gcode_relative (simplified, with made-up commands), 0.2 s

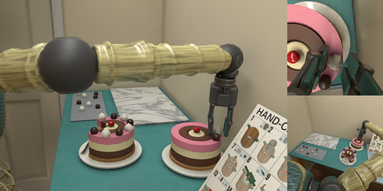R 746 -695 114, 0 1 -100, 68 -73 -1, 35. Camera 105 -1199 481, 53 79 -32, 83 -55 2

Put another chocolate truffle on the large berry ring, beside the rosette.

G91 G1 X-0.3 Y0.2 Z9.9
